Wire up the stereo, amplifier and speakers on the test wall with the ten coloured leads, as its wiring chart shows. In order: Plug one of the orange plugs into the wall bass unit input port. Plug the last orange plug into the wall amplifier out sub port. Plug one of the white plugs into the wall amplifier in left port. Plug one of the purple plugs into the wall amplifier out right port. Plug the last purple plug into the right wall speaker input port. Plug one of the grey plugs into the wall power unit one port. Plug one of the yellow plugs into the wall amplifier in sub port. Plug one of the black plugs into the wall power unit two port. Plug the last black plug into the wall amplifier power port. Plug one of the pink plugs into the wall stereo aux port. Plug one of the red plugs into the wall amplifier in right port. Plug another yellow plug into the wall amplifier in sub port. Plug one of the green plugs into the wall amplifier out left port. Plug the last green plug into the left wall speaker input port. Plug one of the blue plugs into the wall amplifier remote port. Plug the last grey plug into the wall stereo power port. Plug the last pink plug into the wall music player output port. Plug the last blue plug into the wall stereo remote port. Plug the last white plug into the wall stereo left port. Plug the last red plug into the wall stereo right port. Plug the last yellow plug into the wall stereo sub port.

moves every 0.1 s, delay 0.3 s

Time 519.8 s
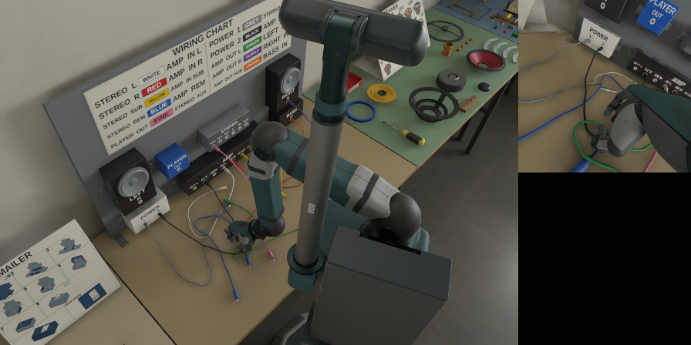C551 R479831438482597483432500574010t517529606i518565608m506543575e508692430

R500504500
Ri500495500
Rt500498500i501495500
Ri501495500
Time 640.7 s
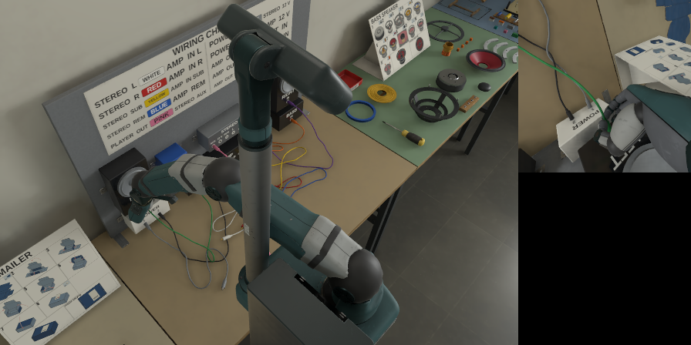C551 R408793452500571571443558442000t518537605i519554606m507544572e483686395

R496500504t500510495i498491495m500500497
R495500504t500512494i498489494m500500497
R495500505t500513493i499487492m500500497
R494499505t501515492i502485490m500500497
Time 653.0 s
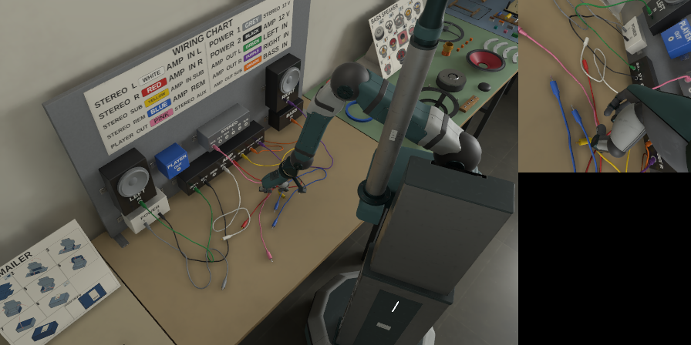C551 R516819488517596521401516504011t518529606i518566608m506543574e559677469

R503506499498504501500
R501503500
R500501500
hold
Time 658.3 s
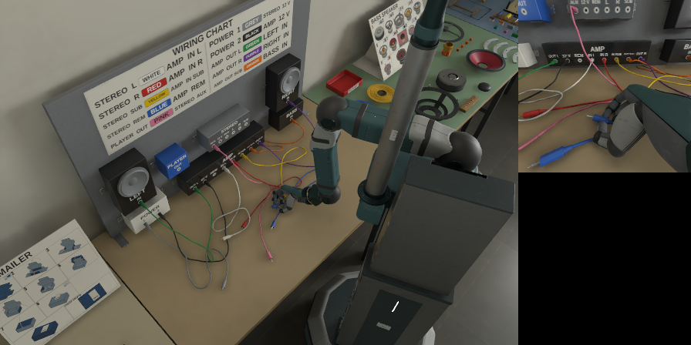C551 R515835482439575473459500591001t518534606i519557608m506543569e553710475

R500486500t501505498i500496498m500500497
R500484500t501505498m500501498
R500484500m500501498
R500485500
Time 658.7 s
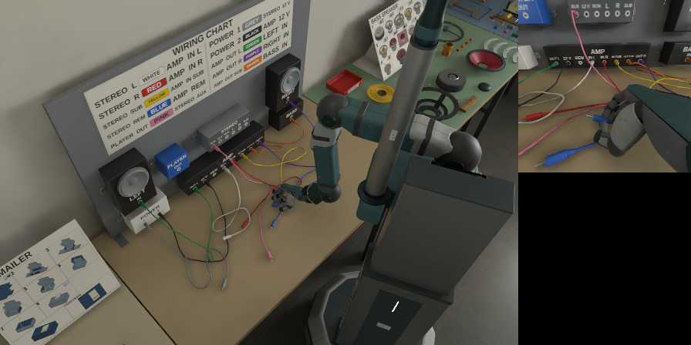C551 R515832482439575473459500591000t517535606i520556608m506544566e553707475

R500487500
R500491500
R500495500
hold
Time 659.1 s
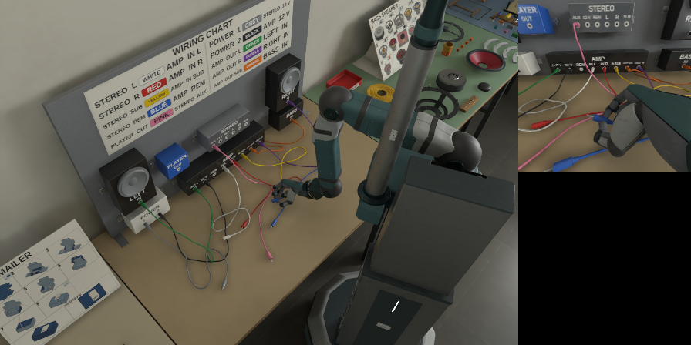C551 R515825482439575473459500591001t518535606i519557608m506545563e554700474

hold
hold
R503494490496501501500
R508488480492502501500
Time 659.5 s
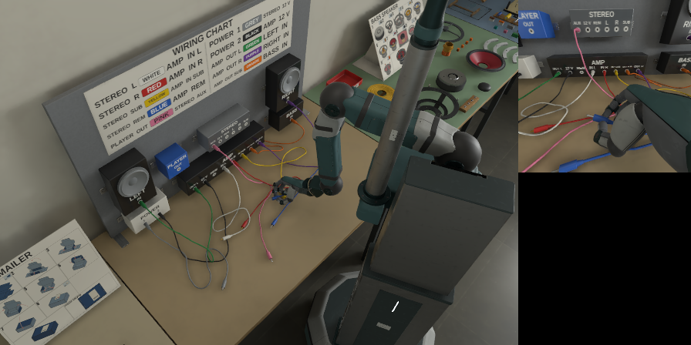C551 R515822482439575473459500591001t518535606i519557608m506545563e554697474

R513484473490503500500
R515482468488503500500
R514482467485505500500i501494497
R510483470482508499500t500507497i501493496
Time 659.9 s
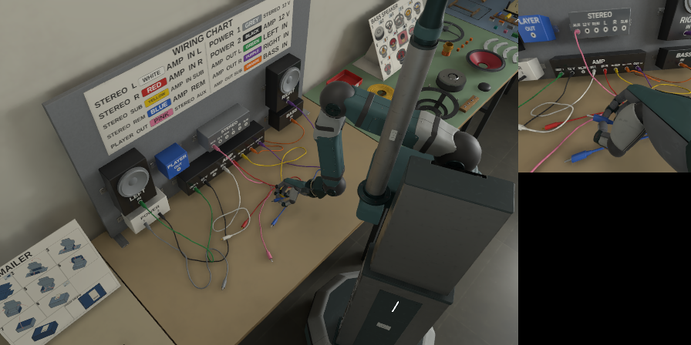C551 R517819476438572469461507592001t518535606i519557608m506545563e554695472

R494489487480513498500t500508496i501492495
R477497505480517498500t501509496i502491495
R469501514480519498500t501510495i502490495
R469502516480520497500t501511494i502490494
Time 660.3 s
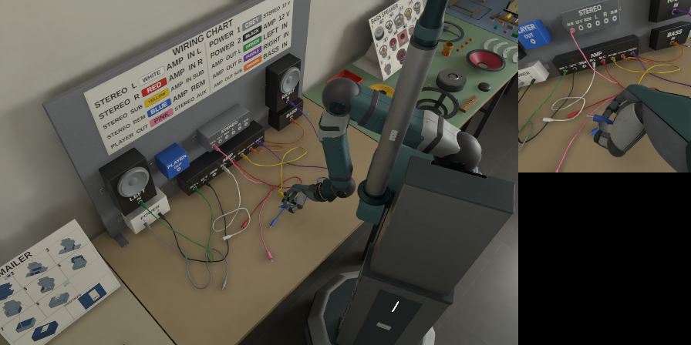C551 R522811464435564459471530591001t517535606i518557608m506545563e553685464

R470501517481521497500t502511494
R470501518482521497500i502490494
R468501519482522496500
R465501519483522496500
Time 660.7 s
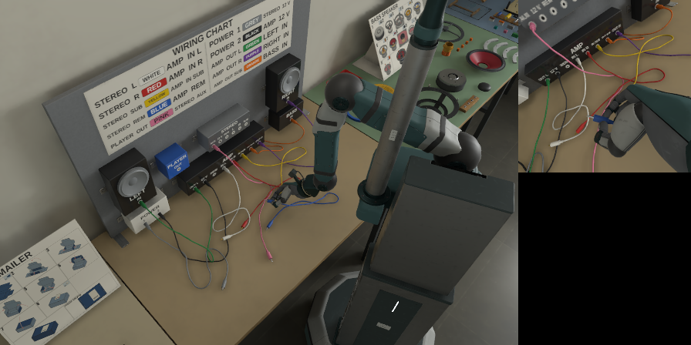C551 R509811469424553462499557582000t517536606i519556608m506545563e555681463

R464500518484522496500
R464501518485522496500
R463504520487521497500
R464508523489518497500
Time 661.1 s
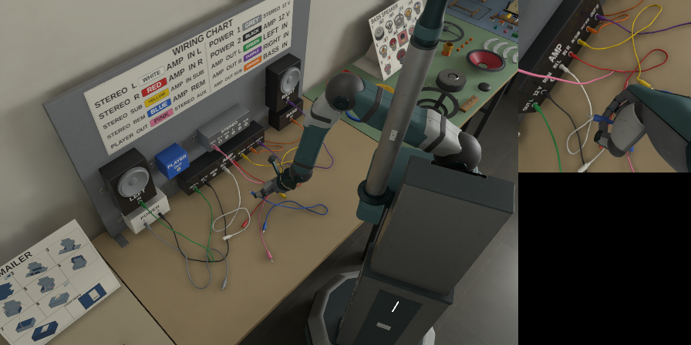C551 R493811477416548475526576560000t517536606i519556607m506545563e555681463

R468514525494512498500
R473519525498507499500
R478518523
R481514522500502500500
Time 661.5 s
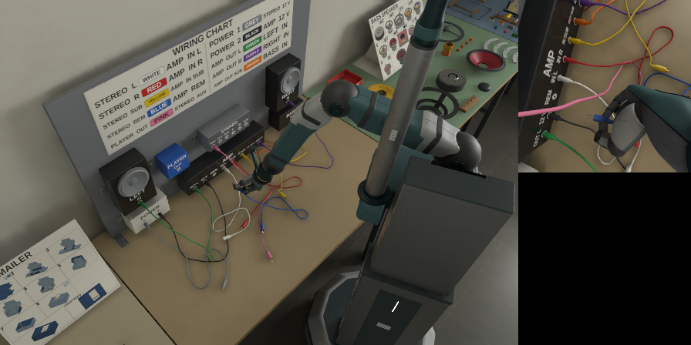C551 R477814487413549491544583535000t517536606i519556607m506545563e553687464

R484509519500502501500
R486506515
R490503511500501500500
R494502507500501500500
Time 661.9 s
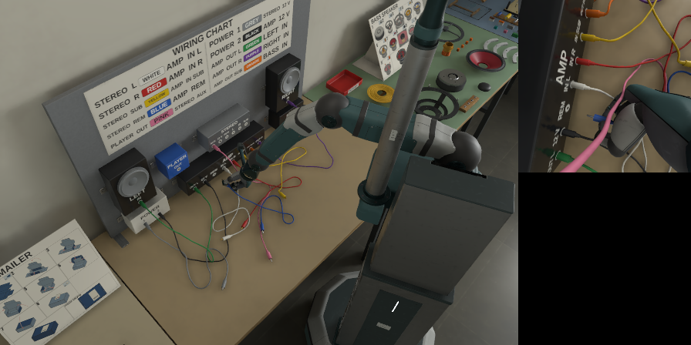C551 R467821497414550495546583531000t517536606i519556607m506545563e551701468

R497500505
R499500503
R499500501t501508496i501493496
Rt502509496i502492496
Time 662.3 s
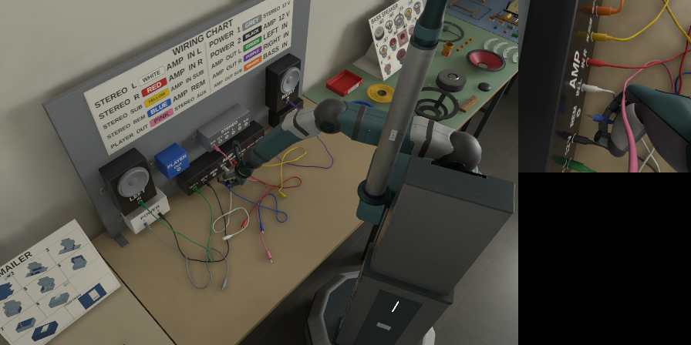C551 R463823501413550497547583530000t517536606i519556607m506545563e551707469

Rt501508496
Rt501505498i501495498
hold
hold
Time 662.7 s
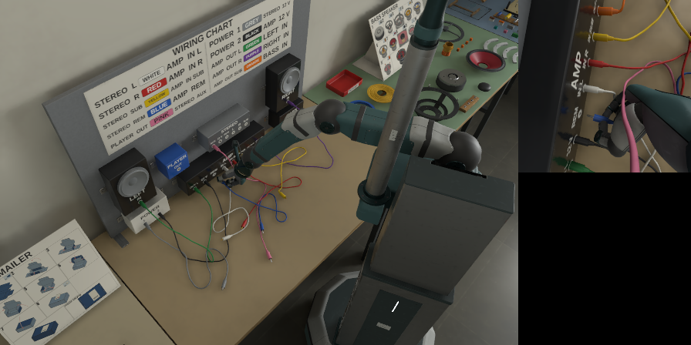C551 R463823501413550497546583530000t517536606i519556608m506545563e551708470

hold
R497501500498505501500
R495501500495509502500
R495501502497507501500
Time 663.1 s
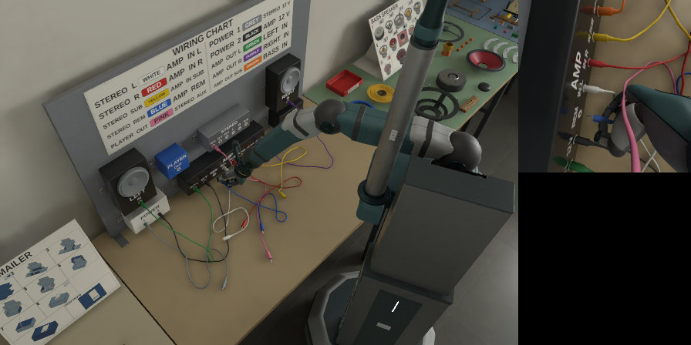C551 R463823501413550497546583531001t517535606i519557608m506545563e551708470

R496500503
R497500503
R497500503
R497500503
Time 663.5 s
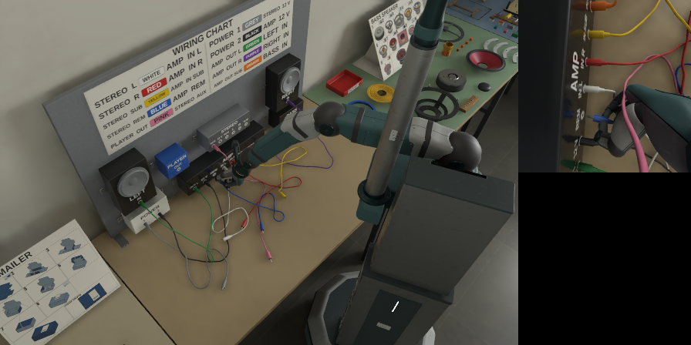C551 R461823502412548502547585523001t517535606i519557608m506545563e550710469

R498499503
R499499502
R500499503
R500498503t501507497i501493496
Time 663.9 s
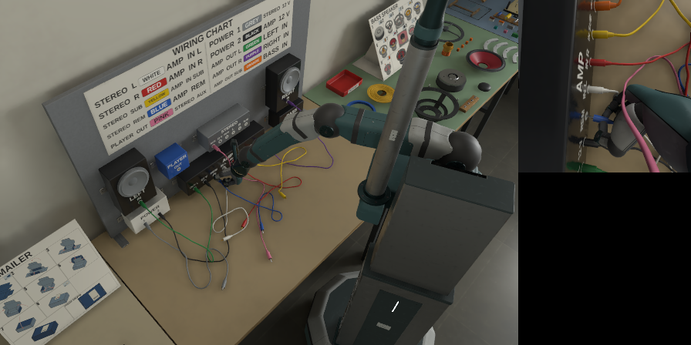C551 R459823503412548503547585523001t517535606i519557608m506545563e551712470

R500498503t502508497
R500498503t502509496i502491495
Rt503510495i502490495
Rt503511494i502489494
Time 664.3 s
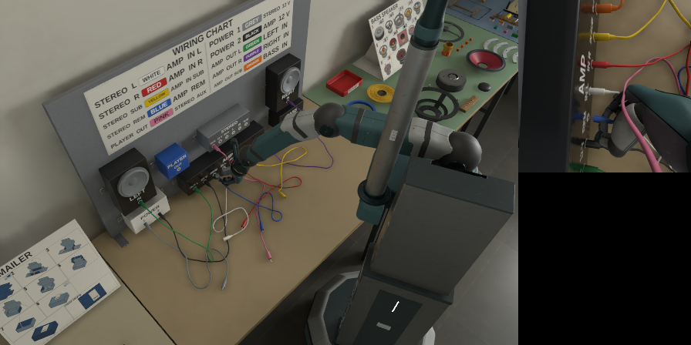C551 R460823504412548503548585523000t516535606i518557608m506545563e551712470

Rt503512494
hold
Rt503516491i503486491
Rt504521487i504482487
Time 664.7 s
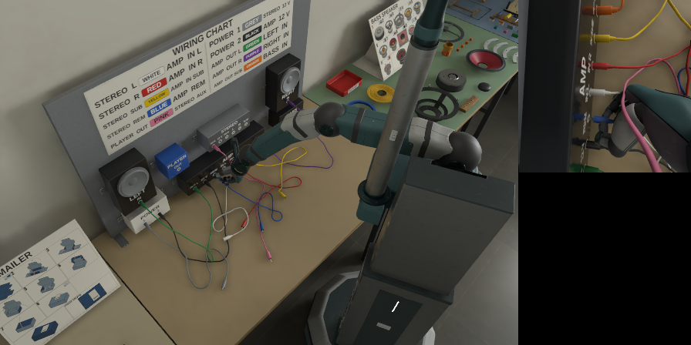C551 R460823505412548503548585523000t516535606i519556608m506545563e551711470

R498498501
R495497503t505521487i504482488
R494496504
R493496506
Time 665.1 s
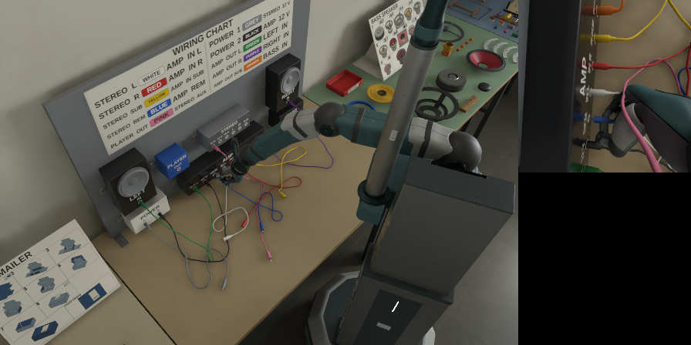C551 R460823505412548503548585523000t515536606i519556607m506545563e551711470

R494498506
R493498505
R492498505500499500500
R491497505
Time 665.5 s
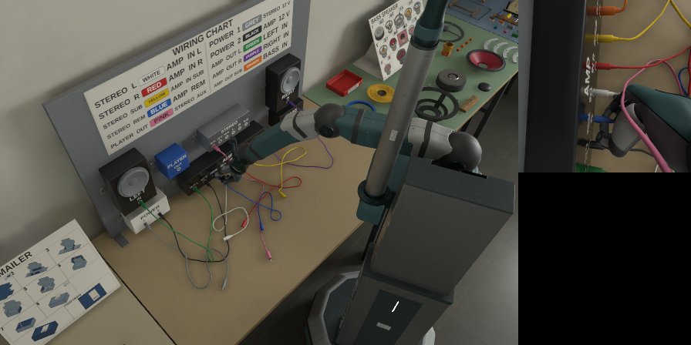C551 R459822506413549503548585523000t515536606i519556607m506545563e551713471

R491496505
R491495505
R492496504
hold
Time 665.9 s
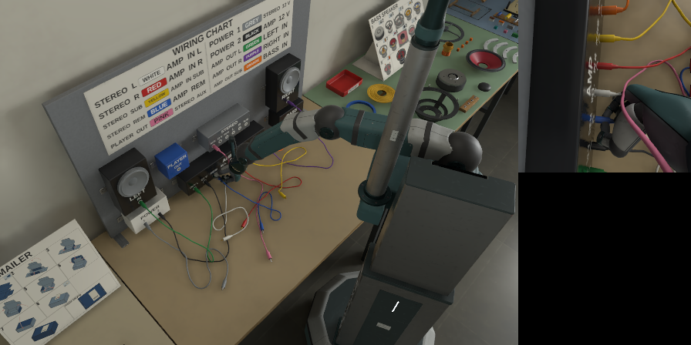C551 R458823507413549503548585522000t513537605i519556607m506545563e551715471

R494496504
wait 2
R497497501t507518489i504482489
R500498499t506516491i503484491
R501499499t506515492i503486492
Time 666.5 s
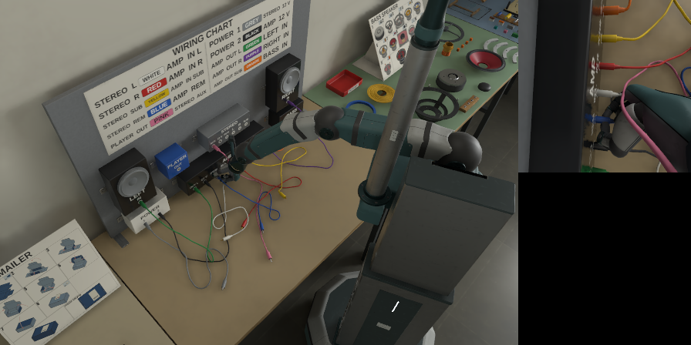C551 R458823507413549503548585522000t513537605i519556607m506545563e551715471

Rt505515492
Rt505514492i503487493
R499499500i503488493
Rt504509495i502493496m500500502
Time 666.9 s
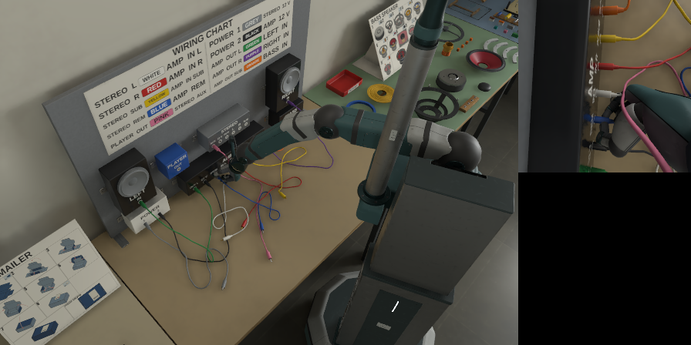C551 R458823507413548503548585523000t514536606i519556607m506545563e551714471

Rt503500499i500502499m500499504
Rt503494500i499508500m500499509
Rt502493500i498509500m500500506
Rt502493501i499508501m500501506
R498499500t500497500i499505500m500500504
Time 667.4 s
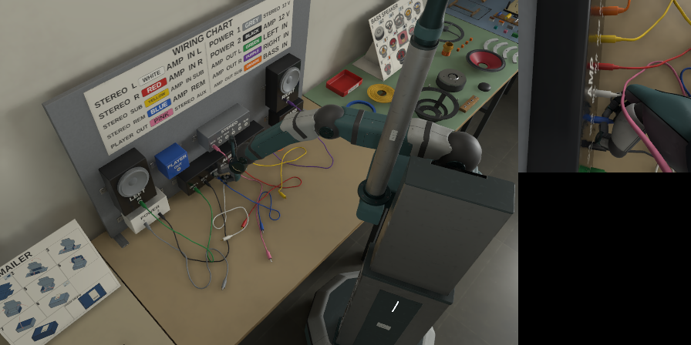C551 R458823507413549503548585523001t516535606i519558607m506544566e551714471

Rt501500500m500500505
R499499500t500501500m500500505
R504497500500500500500t500502499i500498499m500500503
R509494499t500505498i501494498m500500499
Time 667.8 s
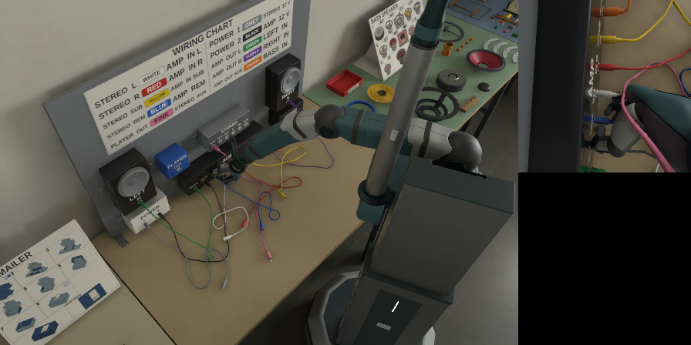C551 R458822507413549503548585523013t518528607i517567608m506544572e551714471

R515492495501499500500t500508497i501491497
R519491489501498500500t500505499i501495499m500500497
R520494480501495499500t500501500i500499500m500500497
R518497473502493499500t500494502i499504502m500500502
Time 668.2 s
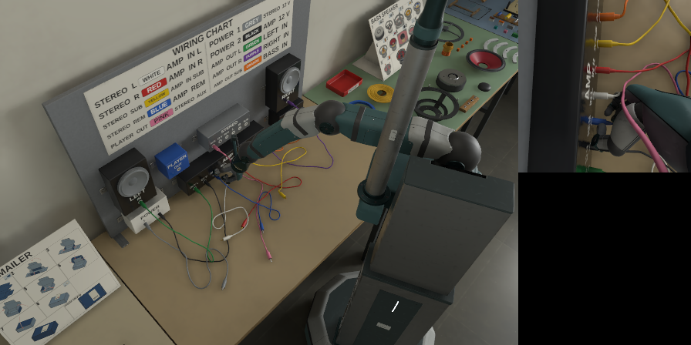C551 R461821507413549503548585523008t518531605i518564606m506544574e551711471

R517496471502492499500i499504502m500500502
R519494471502493499500
R521490474502494500500m500500501
R521486477502494500500
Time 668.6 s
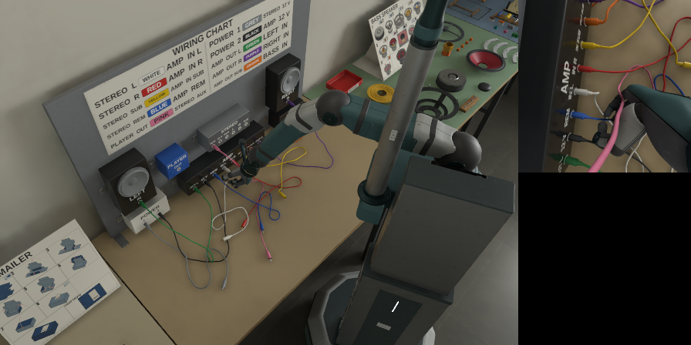C551 R469818497413549498546584529006t518532605i518563607m506543572e551700469

R521488481503493501500
R521492485504492501500
R518494488505492501500
R515496490504493501500
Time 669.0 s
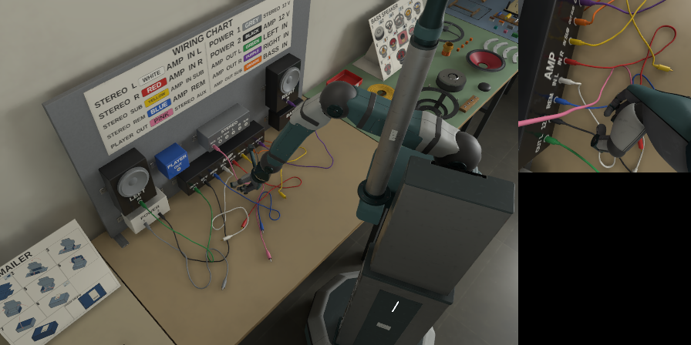C551 R478813486413549490543583536010t518529606i518565608m506543574e552689465

R508498494502496501500
R502500498501498500500
R500500499
hold
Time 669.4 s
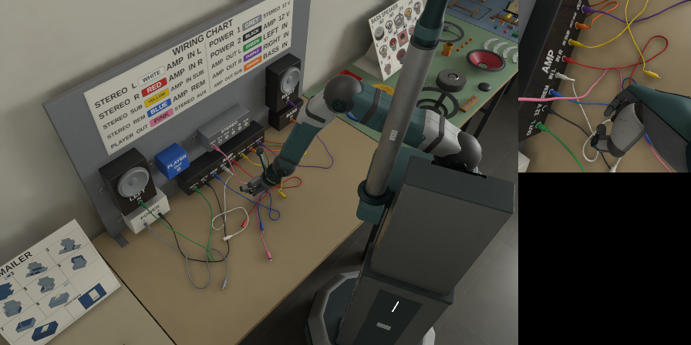C551 R486811482414548484537581545010t518529606i518565608m506543574e554683463

R500497500
R500488500
R500477500
R500467500
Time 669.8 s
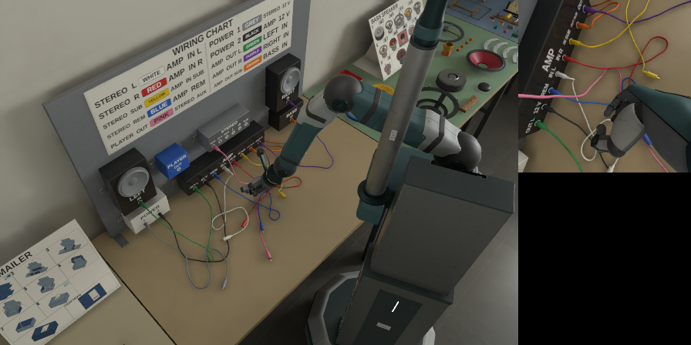C551 R486811481414549483537581546010t518529606i518565608m506543574e554682463

R500460500
R500456500
R500454500
R500456499
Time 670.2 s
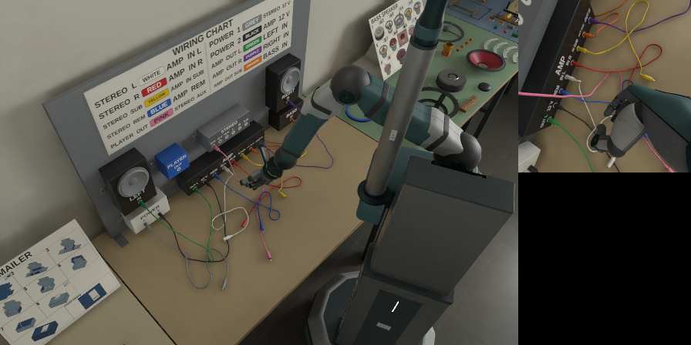C551 R486800481414549483537581546010t518529606i518565608m506543574e557675462

R500461499
R500467499
R499473499
R499484499
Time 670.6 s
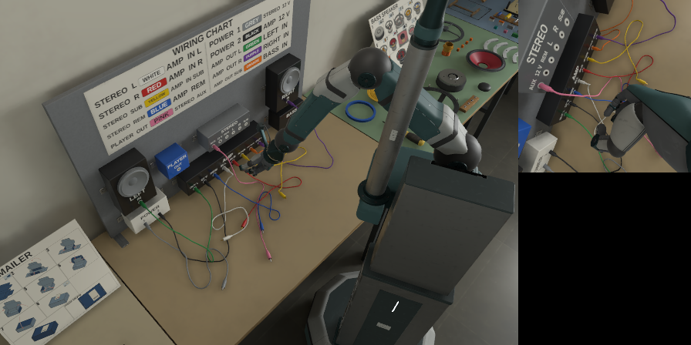C551 R486780481414549483537581546010t518529606i518565608m506543574e566660460

hold
R500500500
hold
B500500499
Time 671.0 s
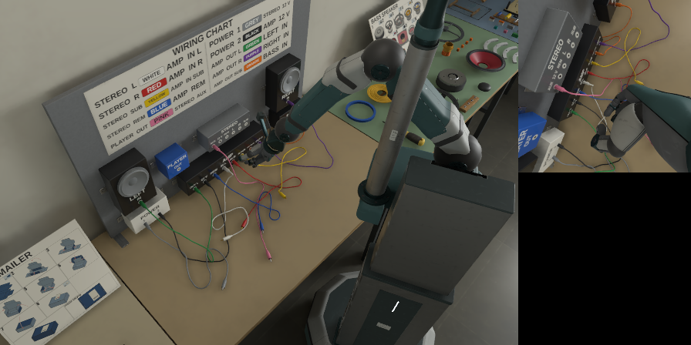C551 R486771481414549483537581546010t518529606i518565608m506543574e572653458

B500500492
B500500477
B500500461
R501499502 B500500448
